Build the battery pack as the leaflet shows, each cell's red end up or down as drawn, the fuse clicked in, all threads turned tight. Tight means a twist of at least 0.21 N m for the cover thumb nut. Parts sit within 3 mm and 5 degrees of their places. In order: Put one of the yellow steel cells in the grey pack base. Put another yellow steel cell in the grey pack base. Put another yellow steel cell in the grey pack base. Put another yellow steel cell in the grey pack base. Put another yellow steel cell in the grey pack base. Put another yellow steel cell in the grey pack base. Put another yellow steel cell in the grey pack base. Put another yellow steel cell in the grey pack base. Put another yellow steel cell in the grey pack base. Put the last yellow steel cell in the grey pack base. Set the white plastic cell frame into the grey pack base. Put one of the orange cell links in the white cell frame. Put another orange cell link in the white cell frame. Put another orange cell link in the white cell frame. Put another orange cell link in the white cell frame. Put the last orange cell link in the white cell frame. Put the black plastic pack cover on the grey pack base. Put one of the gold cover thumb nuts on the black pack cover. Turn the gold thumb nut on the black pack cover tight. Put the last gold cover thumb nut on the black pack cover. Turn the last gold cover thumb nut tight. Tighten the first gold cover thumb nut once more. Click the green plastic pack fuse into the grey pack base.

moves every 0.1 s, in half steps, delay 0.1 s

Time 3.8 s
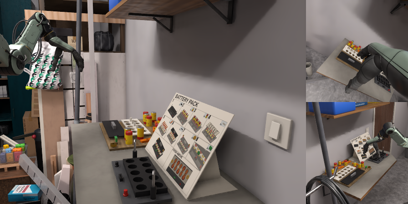C512 R387527580500600500596500526115t519487648i527625649m505626650r484626645e358515495

hold
Rm500498500
Ri497500500m500477498r500488501
Ri495500500m501448482r500451492
Ri493500499m502435455r502429465
Rm502452449r503439437
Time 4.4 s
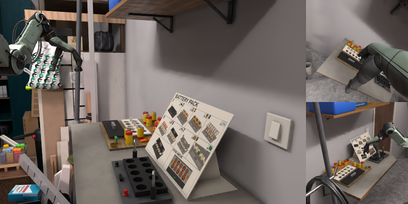C512 R387527580500600500596500526100t519487648i524625649m506587641r483594644e358515495

Rm502478463r503470444
Rm501495485r501494468
Rm501498492
Ri499500500m500500494
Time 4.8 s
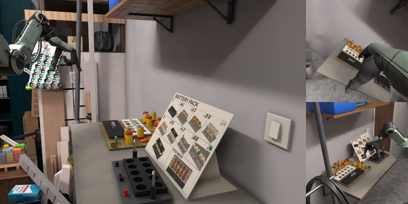C512 R387527580500600500596500526081t520487647i520621650m508553595r486548581e358515495

R517506492t500503501i500497500
R541518481t500507501i500494500
R566530471t500510501i500491500
R585538462500498500500t500511501i500491500
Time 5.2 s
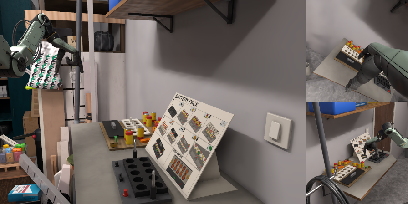C512 R393529578500600500596500526073t520492649i520615650m508553590r486548580e361517494

R592542459t500511500i500490500
R592542459500498500500t500511500i500489500
R591542460t500510500i500489500
R592544459t500510500i500489500
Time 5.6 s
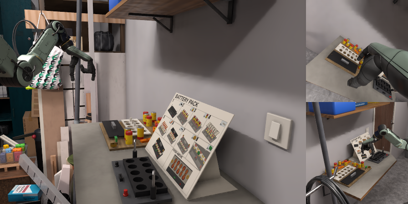C512 R413539569500600500596500528053t520506649i520602650m508553590r486548580e370525485

R592544459500498500500t500510500i500489500
R592542459t500509500i500490500
R592542459t500509500i500495500
R592544459t500504500i500499500
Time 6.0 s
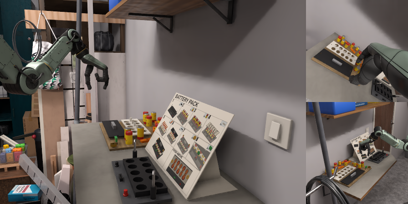C512 R434548560499600500596501529035t520517649i520590650m508553590r486548580e379531477

R592542459502498499500t500507499i500491499m500500499r500500498
R592542459t500499500i500498500m500500501r500500499
R581538465t500502500m500500501
R564532471t500503500i500498500m500500501
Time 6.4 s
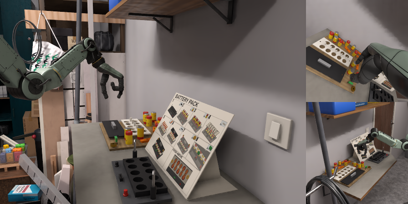C512 R454558551499600500595501530028t520522649i520585650m508552589r486548579e388534470

R539520482500498497500t500504500i500501500r500500501
R515508493
R502500499
Ri499501500
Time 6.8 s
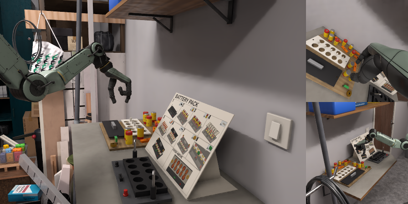C512 R461561548500600500595500531025t520525649i520587650m508552590r486548580e391534466

hold
R502500499
R502500499500502500500
B500500502
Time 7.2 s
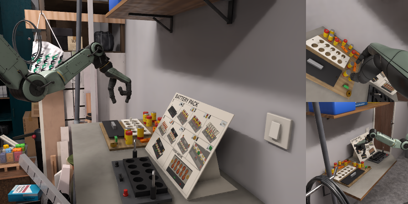C512 R461561548500600500595500531026t520525649i520587650m508552590r486548580e391535466

hold
R502500499 B500500503
R504500495 B500500504
R505500494 B500500505
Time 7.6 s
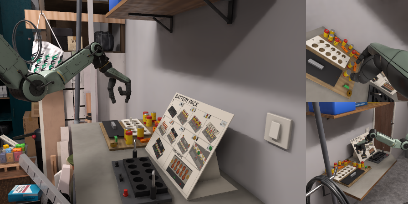C512 R461561548500600500595500531026t520525649i520587650m508552590r486548580e391535467

R506500495 B500500505
R509498493500502500500 B500500506
R511498491 B500500507
R510500490500502500500 B500500507
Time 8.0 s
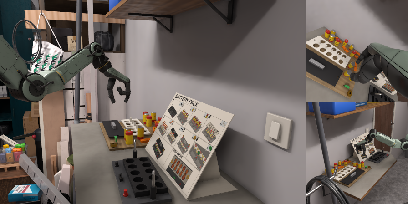C512 R460561549500600500595500531026t520525649i520587650m508552590r486548580e390535467

R511500489500504500500 B500500508
R513500487 B500500508
R514500489500502500500 B500500509
R517500487500504500500 B500500510
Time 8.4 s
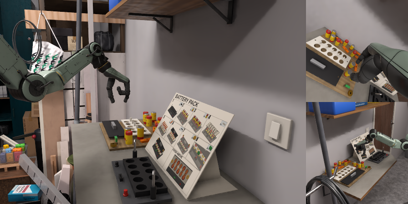C512 R459561550500600500595500532026t520525649i520587650m508552590r486548580e390535467

R518500484500504500500 B500500511
R518500484500504500500 B500500511
R519500483500504500500 B500500511
R521498481500504500500 B500500512
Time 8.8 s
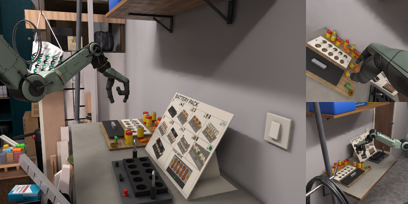C512 R458561550500600500595500532026t520525649i520587650m508552590r486548580e389535468

R522500480500504500500 B500500513
R522500480500504500500 B500500514
R522500480500506500500 B500500514
R526498478499506498500 B500500515
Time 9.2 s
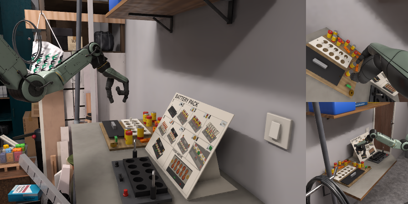C512 R458561551500600500594500533026t520525649i520587650m508552590r486548580e389535468

R527498476499506498500 B500500515
R529500475500506500500 B500500516
R530500474500506500500 B500500516
R530500474500506500500 B500500517
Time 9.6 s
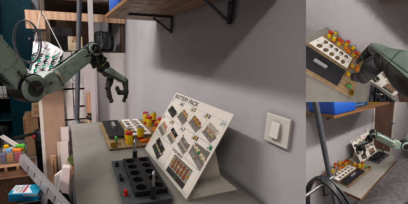C512 R457561551500600500594500533026t520525649i520587650m508552590r486548580e388536469

R530500474500506500500 B500500517
R532500473500506500500 B500500518
R532500473500506500500 B500500518
R534500471500508500500 B500500519
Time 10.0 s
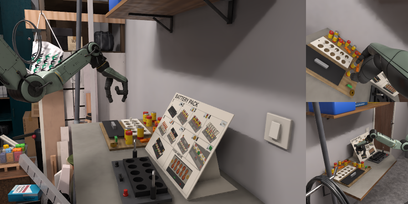C512 R456561552500600500594500534026t520525649i520587650m508552590r486548580e388536469

R535500470500508500500 B500500520
R537500469499508498500 B500500520
R537500469499508498500 B500500520
R540500467500508500500 B500500520
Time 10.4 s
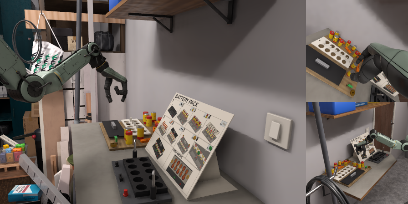C512 R456561552500600500594500534026t520525649i520587650m508552590r486548580e387536470

R540500467500508500500 B500500521
R540500467500508500500 B500500522
R540500467500508500500 B500500522
R541500465500508500500 B500500522
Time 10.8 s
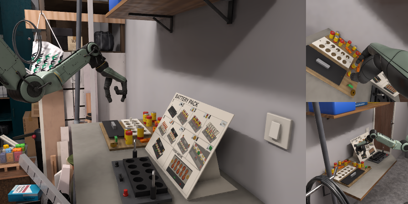C512 R455561553500600500594500534026t520525649i520587650m508552590r486548580e386536471

R540500464500508500500 B500500522
R542500463499508498500 B500500523
R545500463499508498500 B500500523
R543498464500510500500 B500500523
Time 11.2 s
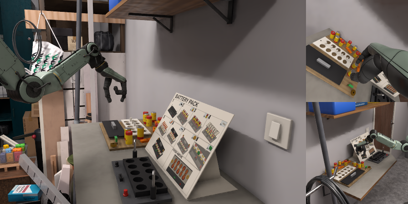C512 R455561553500600500594500535026t520525649i520587650m508552590r486548580e386537471

R545498463500510500500 B500500523
R545500463500508500500 B500500524
R545500463500508500500 B500500524
R546500462499510498500 B500500525
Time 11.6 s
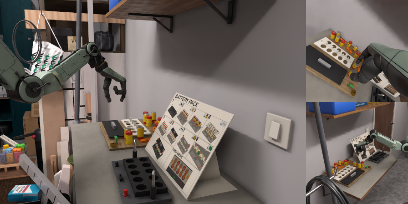C512 R454561554499600500594500535026t520525649i520587650m508552590r486548580e385537472

R546500462499510498500 B500500525
R546500462500510500500 B500500525
R549500459500510500500 B500500524
R549500459500510500500 B500500525
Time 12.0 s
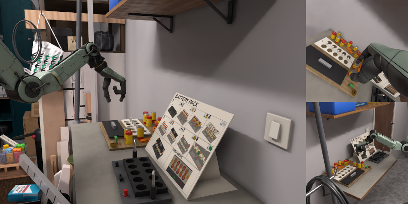C512 R454561554499600500594500535026t520525649i520587650m508552590r486548580e384537472

R549500459499510498500 B500500525
R548498460499510498500 B500500525
R548500460500510500500 B500500525
R548500460500510500500 B500500525
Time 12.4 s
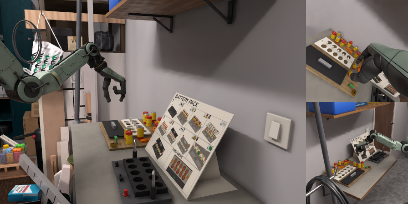C512 R453561554500600500594500535026t520525649i520587650m508552590r486548580e383537473

R549500459500510500500 B500500525
R549500459500510500500 B500500525
R549500459499510498500 B500500525
R548500460499510498500 B500500525
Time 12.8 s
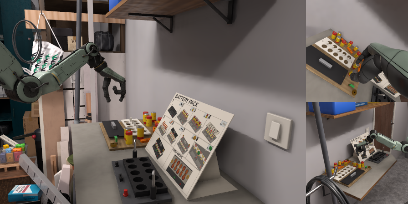C512 R453561554499600500593501536026t520525649i520587650m508552590r486548580e383537474

R548500460500510500500 B500500526
R548498460500510500500 B500500525
R549498459500510500500 B500500525
R551500458500510500500 B500500525
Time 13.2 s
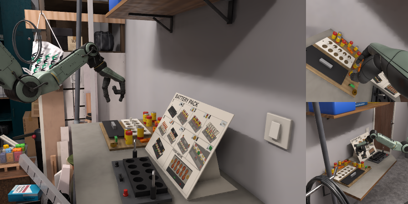C512 R453561555499600500593500536026t520525649i520587650m508552590r486548580e382537474

R549500459499510498500 B500500525
R548500460499510498500 B500500524
R548500460500510500500 B500500524
R548500460500510500500 B500500524
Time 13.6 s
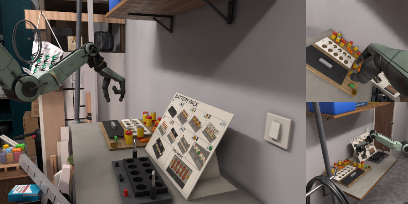C512 R453561555500600500593500536026t520525649i520587650m508552590r486548580e381537475

R548500460499510498500 B500500524
R546500462499508498500 B500500524
R547500463500508500500 B500500524
R547500463500510500500 B500500523
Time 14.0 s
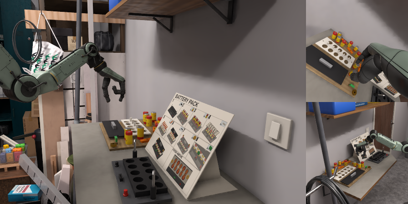C512 R453561555500600500593500536026t520525649i520587650m508552590r486548580e380537475

R546500462500510500500 B500500523
R545500463500510500500 B500500523
R545498463499510498500 B500500522
R545498463499508498500 B500500522
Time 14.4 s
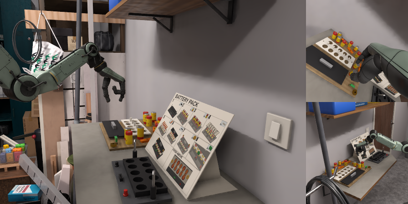C512 R453561555499600500593501536026t520525649i520587650m508552590r486548580e380536476

R543500464502508499500 B500500521
R543500464502510499500 B500500521
R543500464500510500500 B500500521
R541500468500508500500 B500500521
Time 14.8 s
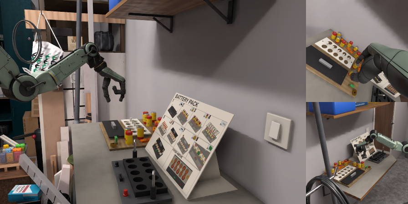C512 R453561555500600500593500536026t520525649i520587650m508552590r486548580e379537476

R541500468499508498500 B500500520
R540500467499508498500 B500500519
R540500467500508500500 B500500519
R537500469500508500500 B500500519
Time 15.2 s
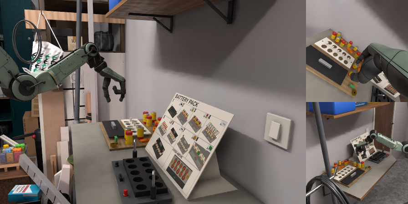C512 R453561554500600500593500535026t520525649i520587650m508552590r486548580e378536476

R535500470500506500500 B500500518
R537500469500506500500 B500500517
R537500469500508500500 B500500517
R535500473499508498500 B500500517
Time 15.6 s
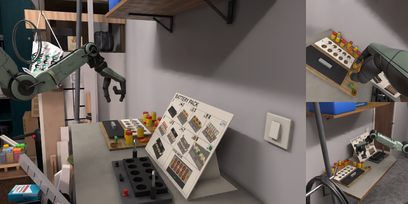C512 R454561554500600500593500536026t520525649i520587650m508552590r486548580e378536476

R533500474499506498500 B500500516
R532498473500506500500 B500500515
R530498474500506500500 B500500515
R530500477500506500500 B500500515
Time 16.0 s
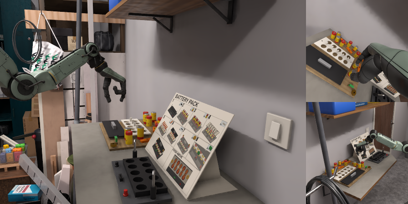C512 R454561554500600500593500535026t520525649i520587650m508552590r486548580e378535476

R530500477500506500500 B500500514
R527498476500506500500 B500500513
R527498476499506498500 B500500513
R527500479499506498500 B500500512
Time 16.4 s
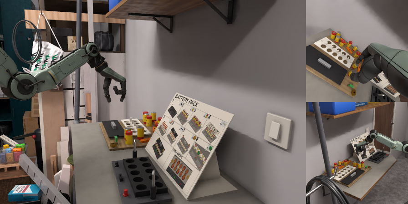C512 R454561554500600500594500535026t520525649i520587650m508552590r486548580e377535476

R525500480500506500500 B500500511
R524500479500506500500 B500500510
R521500481500504500500 B500500510
R519500483500504500500 B500500510
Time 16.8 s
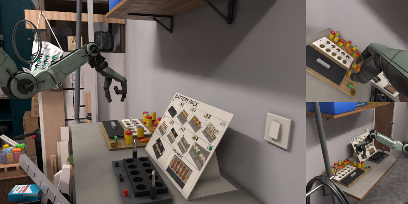C512 R455561553500600500594500534026t520525649i520587650m508552590r486548580e377535476

R521500484 B500500509
R519500485500504500500 B500500508
R517500487 B500500507
R515500486500504500500 B500500507
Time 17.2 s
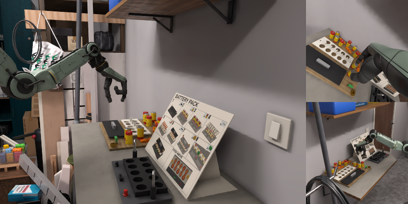C512 R455561553500600500594500534026t520525649i520587650m508552590r486548580e377534476

R515500486 B500500506
R513500490500502500500 B500500505
R511500491500502500500 B500500504
R511500491 B500500504
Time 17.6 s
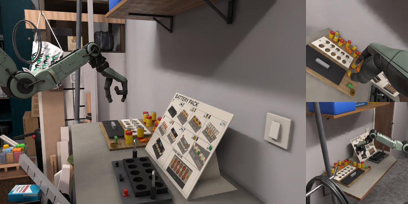C512 R456561552499600500594501534026t520525649i520587650m508552590r486548580e378534476

R508500491499502498500 B500500503
R507498492 B500500503
R506498495500502500500
R505500496
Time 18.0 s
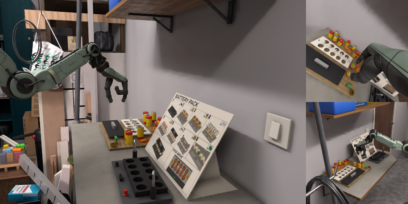C512 R456561552500600500594500534026t520525649i520587650m508552590r486548580e377534476

R513500487500504500500
R526500475500506500500 B501500500
R525500473 B502500500
R514500482500502500500 B504500500
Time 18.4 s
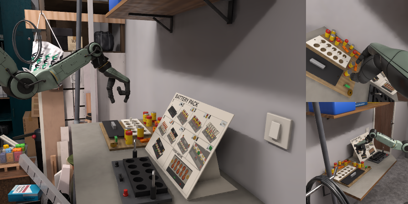C512 R460561548500600500595500531026t520525649i520587650m508552590r486548580e379534475

R503500488 B506500500
R499500488 B507500500
R499500486 B508500500
R502500480 B510500500
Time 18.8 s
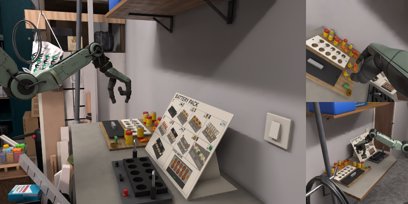C512 R461561548500600500595500531026t520525649i520587650m508552590r486548580e379535476

R504500476 B511500500
R502500476 B512500500
R500500474500500500500 B513500500
R501500472 B514500500
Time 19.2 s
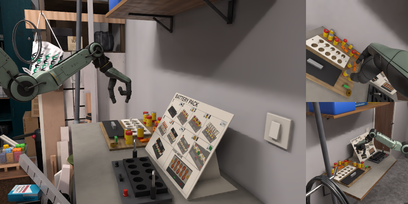C512 R461561548500600500595500530026t520525649i520587650m508552590r486548580e378537478

R502500470 B515500500
R502500470 B516500500
R502500470 B516500500
R503500468 B516500500
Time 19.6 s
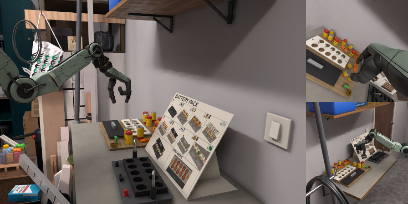C512 R461561548500600500595500531026t520525649i520587650m508552590r486548580e377539480

R503500468 B516500500
R503502468 B516500500
R503500468 B516500500
R503500468 B516500500
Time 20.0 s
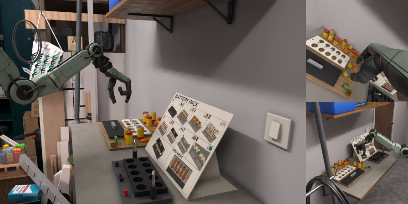C512 R461561548500600500595500531026t520525649i520587650m508552590r486548580e375541483

R502500470 B516500500
R501500472 B515500500
R502498473 B514500500
R502500473 B513500500
